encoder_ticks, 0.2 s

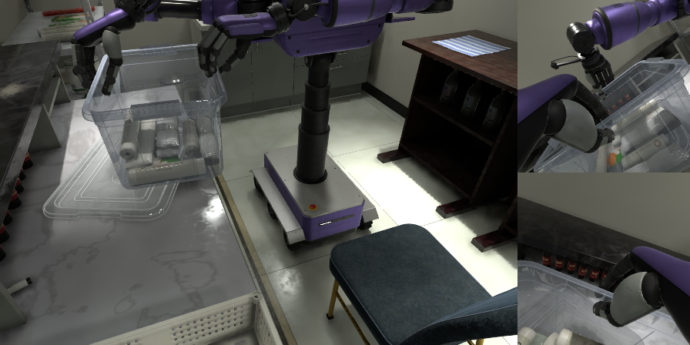R joints 91 118 -66 127 56 -102 104, 381 -957 1138, 28 -16 -95, -16 -98 12, 4, tips 26 67 217, 37 104 220, 7 92 218, -22 94 213, -48 109 191. L joints 107 -21 -89 79 95 -22 7, 397 -596 1147, -6 -50 -86, 11 86 -50, 8, tips 27 -69 217, 37 -103 219, 7 -104 218, -22 -107 212, -48 -106 191. Torso joints 403. Camera 1514 -821 1565, -76 25 -60, 33 94 -3
3085,3386,1298,3495,2687,893,3236,4,26,67,217,37,104,220,7,92,218,-22,94,213,-48,109,191,3264,1810,1034,2945,3127,1800,2127,8,27,-69,217,37,-103,219,7,-104,218,-22,-107,212,-48,-106,191,403

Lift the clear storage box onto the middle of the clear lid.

3081,3386,1300,3495,2680,889,3235,0,29,92,208,36,86,214,7,89,216,-22,94,213,-48,108,191,3270,1808,1030,2944,3128,1805,2136,0,30,-95,208,35,-91,214,7,-99,216,-22,-104,212,-47,-104,190,402
